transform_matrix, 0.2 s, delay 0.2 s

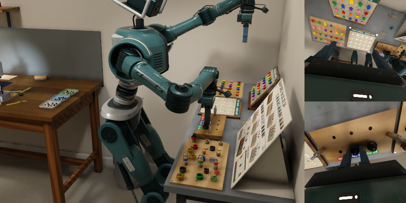R 370 -116 36, 0 0 -100, -2 -100 0, 25. L 501 226 343, 0 0 -100, 0 -100 0, 110. Base. Camera 500 -1527 655, -25 90 -36, 97 26 -1
right matrix: 1.000 -0.018 -0.002 0.370 -0.018 -1.000 -0.003 -0.116 -0.002 0.003 -1.000 0.036; gripper: 0.025
left matrix: 1.000 0.001 0.001 0.501 0.001 -1.000 0.000 0.226 0.001 0.000 -1.000 0.343; gripper: 0.110
base: 0.000 0.000 0.000

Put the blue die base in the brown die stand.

right matrix: 1.000 -0.019 -0.001 0.370 -0.019 -1.000 -0.003 -0.116 -0.001 0.003 -1.000 0.031; gripper: 0.018
